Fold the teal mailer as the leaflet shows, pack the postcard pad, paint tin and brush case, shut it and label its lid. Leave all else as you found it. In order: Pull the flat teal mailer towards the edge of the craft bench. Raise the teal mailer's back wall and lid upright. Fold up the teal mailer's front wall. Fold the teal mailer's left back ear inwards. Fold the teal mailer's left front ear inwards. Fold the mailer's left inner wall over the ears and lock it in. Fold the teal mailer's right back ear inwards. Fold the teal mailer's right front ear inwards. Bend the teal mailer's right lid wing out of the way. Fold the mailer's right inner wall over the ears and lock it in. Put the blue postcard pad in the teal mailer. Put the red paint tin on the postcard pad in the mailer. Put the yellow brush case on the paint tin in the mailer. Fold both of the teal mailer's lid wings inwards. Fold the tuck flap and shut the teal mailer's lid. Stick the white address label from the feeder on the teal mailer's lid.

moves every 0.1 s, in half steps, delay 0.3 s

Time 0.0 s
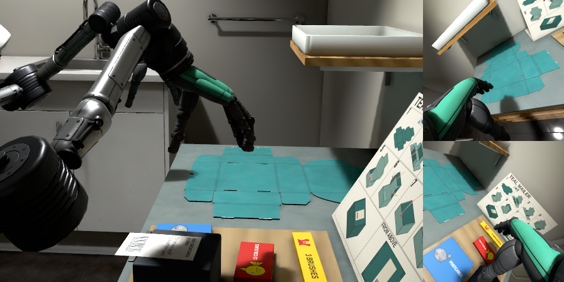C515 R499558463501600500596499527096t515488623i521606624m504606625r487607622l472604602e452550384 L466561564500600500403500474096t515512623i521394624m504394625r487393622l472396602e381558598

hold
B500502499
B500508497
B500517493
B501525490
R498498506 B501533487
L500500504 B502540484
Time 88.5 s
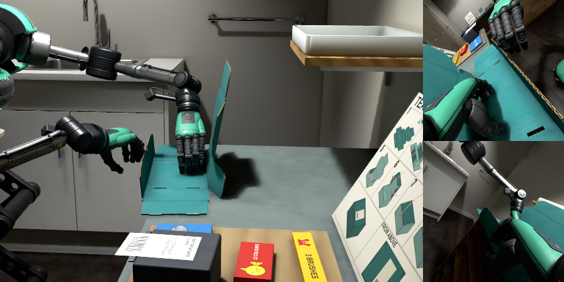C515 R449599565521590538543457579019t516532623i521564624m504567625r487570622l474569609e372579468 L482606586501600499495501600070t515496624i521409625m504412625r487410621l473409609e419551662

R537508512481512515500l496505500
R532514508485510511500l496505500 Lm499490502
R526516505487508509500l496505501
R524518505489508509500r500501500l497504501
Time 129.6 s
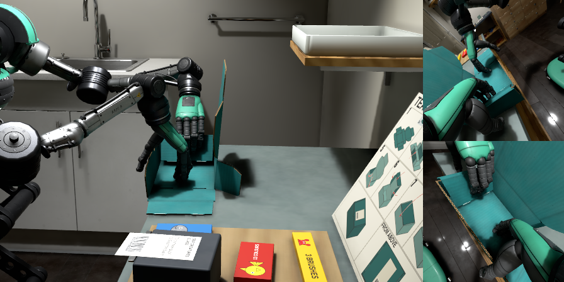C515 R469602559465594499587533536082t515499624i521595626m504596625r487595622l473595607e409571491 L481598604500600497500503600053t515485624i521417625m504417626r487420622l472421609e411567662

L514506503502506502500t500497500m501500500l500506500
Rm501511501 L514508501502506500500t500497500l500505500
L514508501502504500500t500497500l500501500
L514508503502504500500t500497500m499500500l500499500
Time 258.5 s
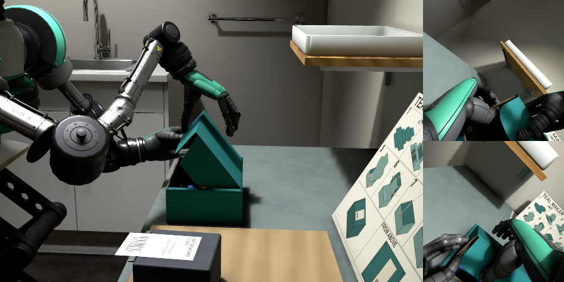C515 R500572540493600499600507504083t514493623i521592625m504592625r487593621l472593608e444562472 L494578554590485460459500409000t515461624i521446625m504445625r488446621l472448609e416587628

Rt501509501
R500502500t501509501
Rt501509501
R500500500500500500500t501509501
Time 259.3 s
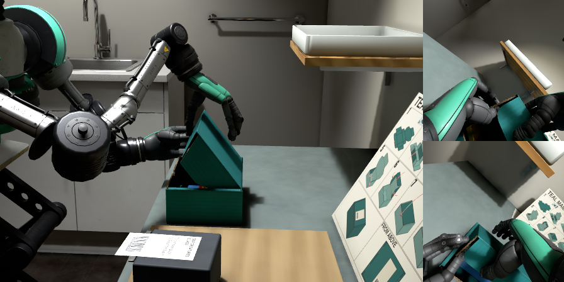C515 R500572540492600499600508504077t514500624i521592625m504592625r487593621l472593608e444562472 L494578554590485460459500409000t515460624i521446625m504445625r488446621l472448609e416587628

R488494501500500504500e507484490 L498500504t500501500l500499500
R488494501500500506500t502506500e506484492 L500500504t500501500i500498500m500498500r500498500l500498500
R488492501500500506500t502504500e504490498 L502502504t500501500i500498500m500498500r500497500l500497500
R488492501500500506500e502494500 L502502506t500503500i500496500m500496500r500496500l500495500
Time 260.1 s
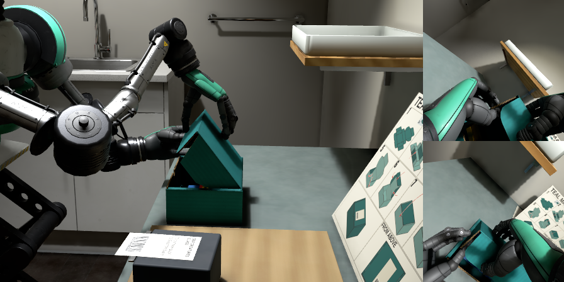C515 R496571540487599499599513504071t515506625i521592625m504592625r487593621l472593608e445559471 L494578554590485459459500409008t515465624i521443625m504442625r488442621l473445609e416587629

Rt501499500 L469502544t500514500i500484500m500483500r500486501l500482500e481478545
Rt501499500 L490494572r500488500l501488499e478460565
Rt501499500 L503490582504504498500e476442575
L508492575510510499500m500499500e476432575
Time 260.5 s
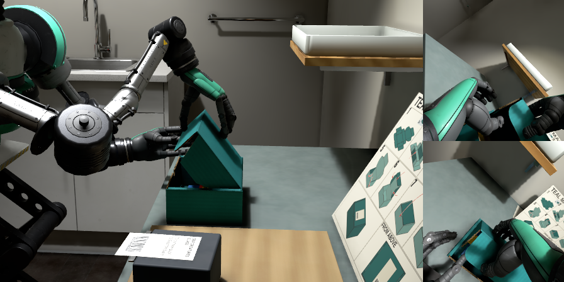C515 R495570540486599499599514504073t515504624i521592625m504592625r487593621l472593608e446559471 L484579558590485459459500409052t515488624i521421626m504421625r488422622l471419610e411585636

R500502500500500500500t500499500 L511496551522520499500e478424569
L514504527534532502500e482418563
L517508511542538502500
L520508507544542501500
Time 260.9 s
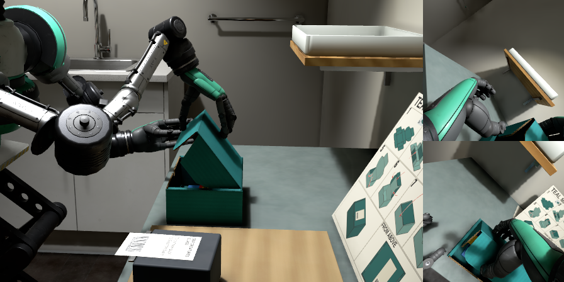C515 R496570541486599499599514504074t515502624i521592625m504592625r487593621l472593608e446559471 L484578573588486456456504410065t515493624i521414625m504413625r488413622l472411609e407575648

L520506507544542501500
Rt500501501 L520506505544542503500
L522504503544542501500
Rt500502501 L524504503544542501500
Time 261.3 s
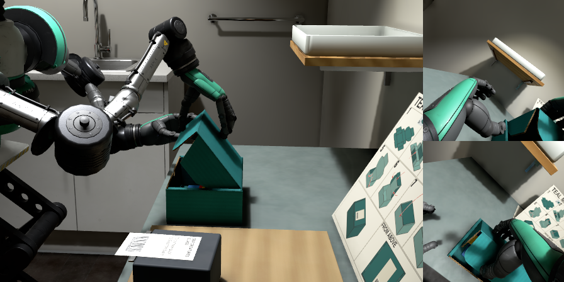C515 R496571541486599499599514504076t515501624i521592625m504592625r487593621l472593608e446559471 L488580575570505429431529434065t515493624i521413625m504413625r488413622l472411609e402554662

R500500500t500499500 L524506503544542501500
Rt500506500i500497500m500498499r500494500l500496501 L524506501544542501500
Rt500507500i500496500 L524506501538534500500
Rm500498500 L520506501528524502500
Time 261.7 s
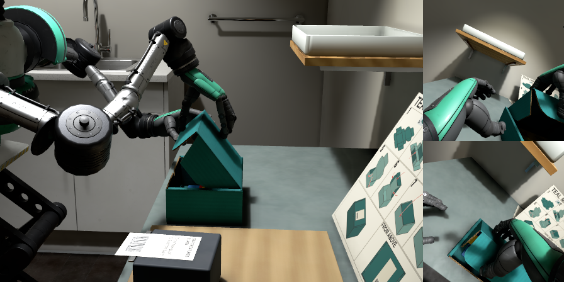C515 R496571541486599499599514504076t516501625i521592625m504592625r487593621l472593608e446559471 L491582575549527417417544465065t515493624i521413625m504413625r488413622l472411609e400546665

Rt500507500i500496500m500498500r500497500l499500499 L514504499522520501500
Ri500495500r500497500l499501499 L512502499520520501500
Rt500507500m500498500 L514502499520518499500
Rm500497500r500498500l499502499 L516504499520518499500
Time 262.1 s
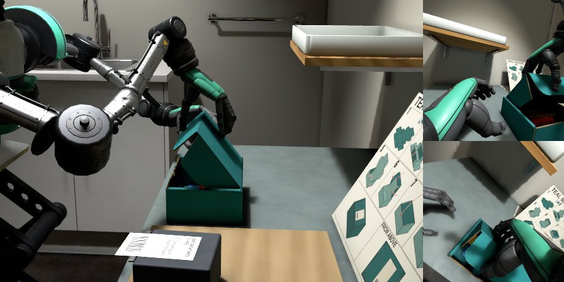C515 R495570541486599499599514504072t515503625i521591625m504590625r487587621l473586610e446559471 L494585575528550418412548500065t515493624i521413625m504413625r488413622l472411609e401542665

Rt500504500m500498500l499502498 L516504499522520499500
Rt500502500i500497500 L516504497522520501500
Rt500501500m500499500 L520506495524524501500
Ri500498500 L530512494532532500500
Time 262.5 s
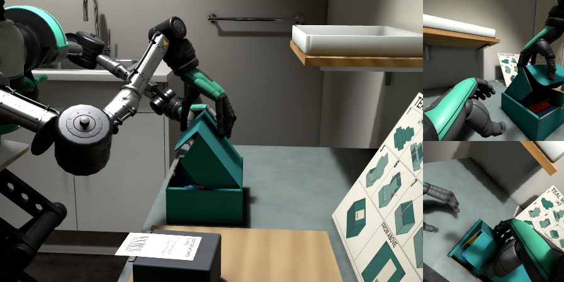C515 R496570541486599499599514504070t515505624i521590625m504589625r487584621l473583611e446559471 L497586575515563424414547522065t515493624i521413625m504413625r488413622l472411609e407539664

Rt500501500 L545518493536534500500
L563528484530524502500
L574532472518514501500
L571530456508508500500
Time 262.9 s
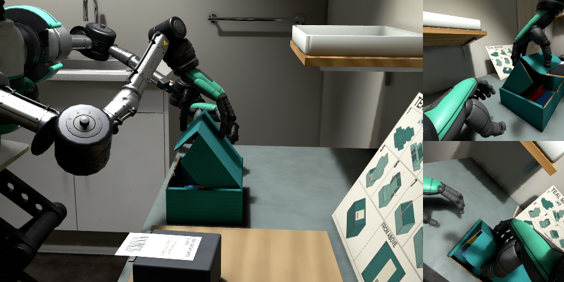C515 R496570541486599499599514504071t515503624i521590625m504589625r487584621l472585609e446559471 L502589574501578437422540548065t515493624i521413625m504413625r488413622l472411609e421531658

Rt500501500m500500501 L559522451
L532512468
L509502488500498498500
R498500500
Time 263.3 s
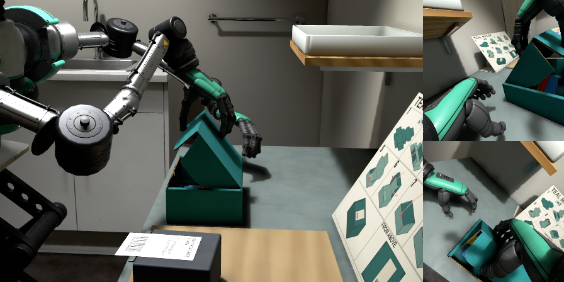C515 R496571541486599499599514504072t515503624i521590625m504589625r487584621l472585609e446559471 L515596569494584447427533560065t515493624i521413625m504413625r488413622l472411609e435531648

L498498500
Rm500499499
L500500492
L498504474
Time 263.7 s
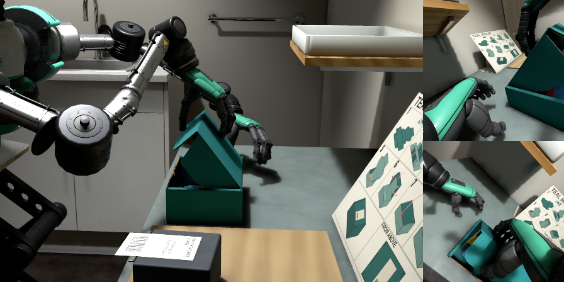C515 R496570541486599499599514504073t515502624i521590625m504590626r487584621l472585609e446559471 L519597565495585447427533560065t515493624i521413625m504413625r488413622l472411609e439532644

L495506456
L491506447
L487504453
L480502471
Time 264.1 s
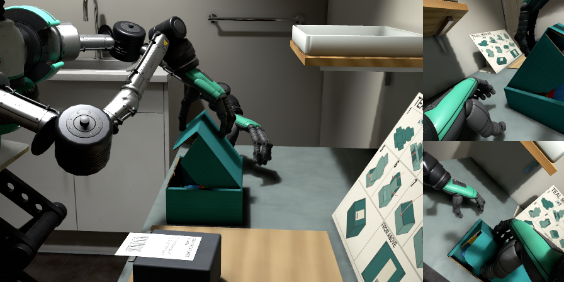C515 R496570541486599499599514504073t515502624i521590625m504589625r487584621l472585609e446559471 L519598563495585447427533559065t515493624i521413625m504413625r488413622l472411609e439532643

R502504500 L477500487
R506512504e500496498 L484500495
R510520507e500494494
R512526505500500498500e499496490
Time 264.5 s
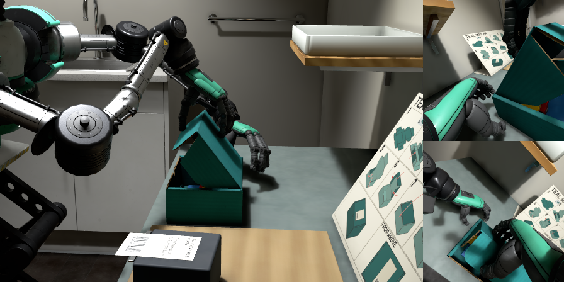C515 R496570540486599499599514504073t516502624i521590625m504589625r487584621l472585609e446559471 L516599554495585447427533560065t515493624i521413625m504413625r488413622l472411609e441532641

R510530501500500496500e497502486
R508530500501500490500
R504528500501500484500
R500526500501500478500
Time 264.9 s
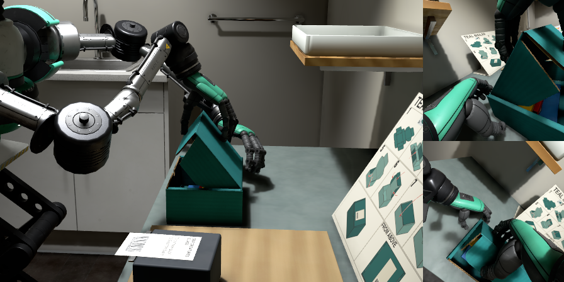C515 R497573541487599499599513504073t514500624i521589625m504589625r487584621l472585609e446558470 L514599553495585447427533559065t515493624i521413625m504413625r488413622l472411609e441532642

R498522500501500478500
R498516500
R500508500500500496500
hold
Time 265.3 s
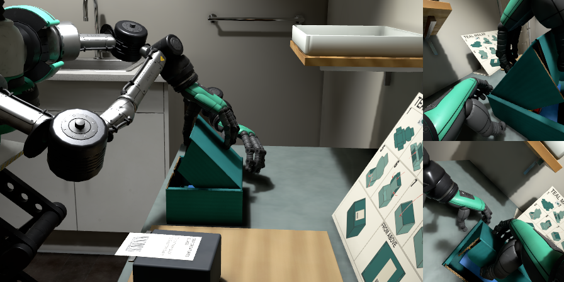C515 R498579541500600500600500505073t515500624i521589625m504589625r487584621l472585609e443562465 L514599553495585447427533559065t515493624i521413625m504413625r488413622l472411609e441532642

hold
hold
hold
hold
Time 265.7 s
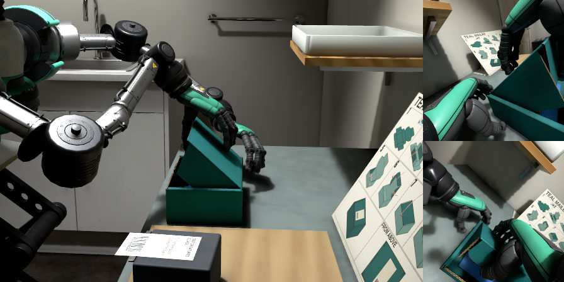C515 R498580541503600500600497505073t515500624i521589625m504589625r487584621l472585609e443562465 L514599553495585447427533559065t515493624i521413625m504413625r488413622l472411609e441532642

L502500500
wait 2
R492514500500500496500
R484522501501500490500
R482528501499500486500
R482532501499500488500
R482532501500500494500
R486530499500500498500
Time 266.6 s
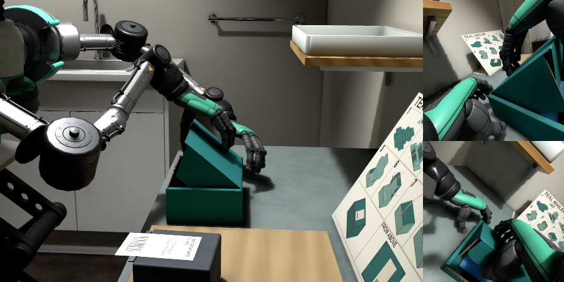C515 R497581541508600501600492504075t515500624i521590625m504590625r487585621l472585609e441563463 L514599553495585447427533559065t515493624i521413625m504413625r488413622l472411609e441532642

R492522500i500498501r500499500
hold
hold
Ri500496500r500499500
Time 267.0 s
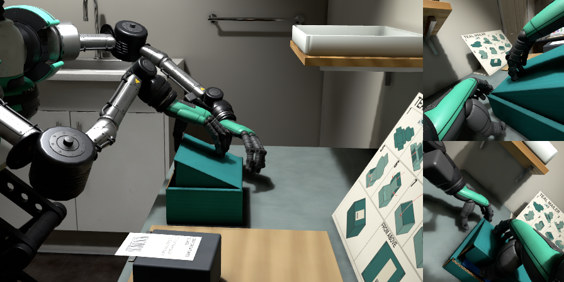C515 R494585542517599501599483504077t515500624i521591625m504593624r487585621l472585609e439566461 L514599553495585447427533559065t515493624i521413625m504413625r488413622l472411609e441532642

Rt500503500i500497500m500496501r500499500
R494510500499500510500t500501500i500499500m500499500r500499500
R488506501499500514500t500499500i500501500m500501500r500501500
R486504501499500516500i500501500r500501500l500502500
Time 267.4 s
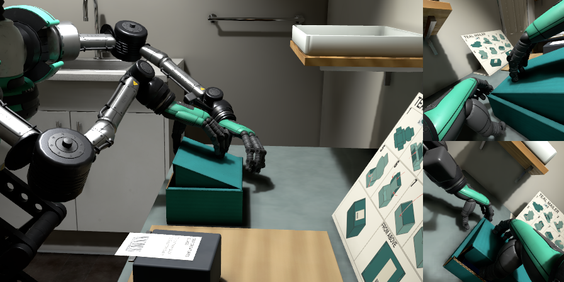C515 R494586542517598501598483504078t516499624i521592625m504593624r487586621l472585609e439567460 L514599553495585447427533559065t515493624i521413625m504413625r488413622l472411609e441532642

R486502501499498516500t500498500i500500501m500499500r500501500l500503500 L500500500
R486502501499498516500t500499500i500499501m500499500l500503500
R486504501499500514500t500495500i500503501m500502501r500506500l501504500
R488506501499500514500t499492499i500505500m500507501r500517500l500511496
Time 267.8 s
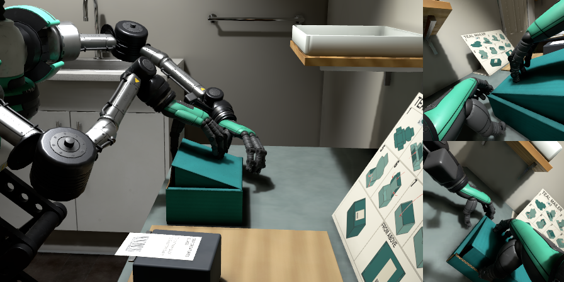C515 R492586542511599500599489504086t516497624i521597624m504598624r487590621l472587609e439567461 L514599553495585447427533559065t515493624i521413625m504413625r488413622l472411609e441532642

R488508499499500514500t499492499i500505500m501509501r501515500l500513495
R492508500499500512500i500505499m501508501r501508500l499512494e502496502
R494510500499500512500i500505498m501506501r500503500e502496502
R496510500499500514500
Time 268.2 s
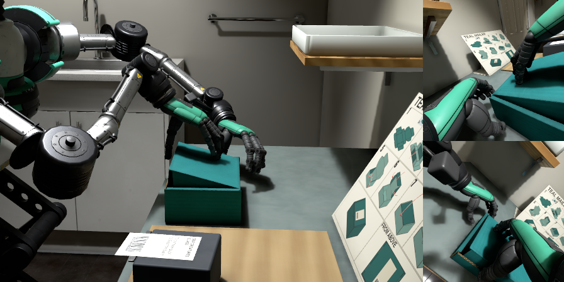C515 R489585542502600500600498504096t515489623i521603625m504606624r487604622l473598606e440566463 L514599553495585447427533559065t515493624i521413625m504413625r488413622l472411609e441532642

R496510500499500514500t500501500i501503498m500500501
R496512502501500512500m500498500l500500501
R498514500i500502499
R498514500500500508500m500495500
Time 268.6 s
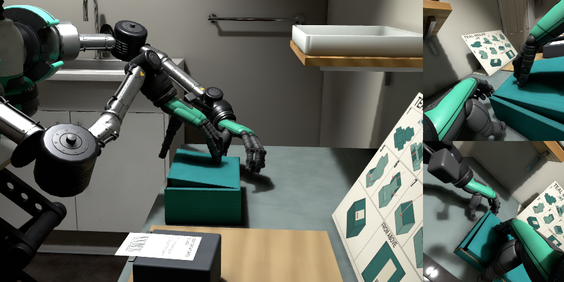C515 R488586542496600499600504504096t515487623i521605624m504612625r487607622l472604602e440566463 L514599553495585447427533559065t515493624i521413625m504413625r488413622l472411609e441532642

R498514500i500502499m501494501
R498512500500500508500i500503499m500492502l500502499
Rm500491502
R496510500m500490503
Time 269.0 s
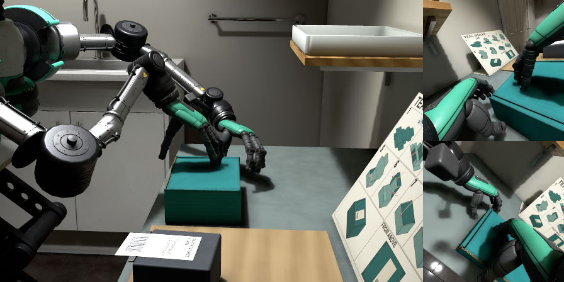C515 R487587542492600500600508504096t515488623i521602625m504613623r487607622l472603603e440566464 L514599553495585447427533559065t515493624i521413625m504413625r488413622l472411609e441532642

Rm500489503
R496508500t500508502i500497501m500491503r500497500l500498501 L502498502t500495500i500503500m500503500r500503500l500504500
R496492500t500514502i500491501m500488503r500491500l500494503 L507492516t500493500i500505500m500505500r500505500l500506500
R496474500t500517501i500488500m500484502r500488500l500492504 L512484533500498500500t500493500i500505500r500505500l500506500
R500456498502500502500t500512500i500490499m500487500r500488500l500495503 L511480549i500505500m500505500r500505500e481498521
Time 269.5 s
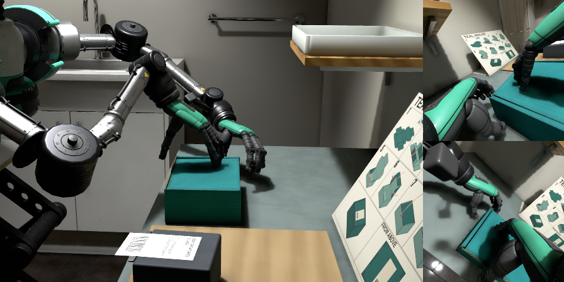C515 R488587542492600500600508504096t515488623i521604625m504613623r487607622l472605602e440566464 L514599553495585447427533559065t515493624i521413625m504413625r488413622l472411609e441532642

R501448490502498498500t500510500i500491500m500489500r500488500l500498501 L505476554t500496500i500502500m500501500
R501450456507498488500t500511500i500488500m500488500r500488500l500499501 L499468556504502500500t500499500i500502500m500502500
R503456420513500481500t500512500i500487500m500488500r500488500l500495502 L493454550510508499500t500496500i500503500
R504466398517500477500t500510500i500489500m500488500r500488500l500493503 L482448535522520495500t500501500i500501500
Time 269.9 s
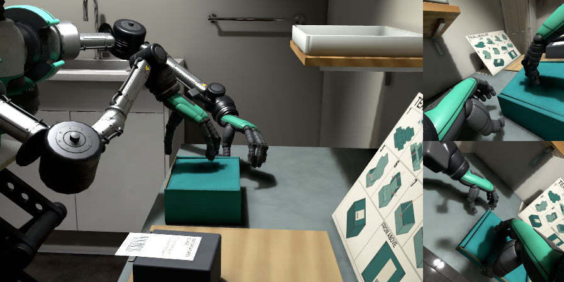C515 R487582542490600500599510504074t515505625i521592625m504598625r487595622l472597606e441564465 L516596559495585447426533559053t515486624i521419625m504418625r488418622l473417609e439531644

R504476394519498475500t500502500i500495500m500488500r500494500l500493503e423504381 L469448522534528494500
R504484392520500473500t500501500i500495500m500493500r500495500l500490501e405498380 L463454514542532494500e494434492
R504488392518500473500t500502500m500495500r500497500l500488501e390488387 L461458508544534495500e497448490
R502490394517500475500m500499500r500497500l500488500 L460462502544534495500e499456488
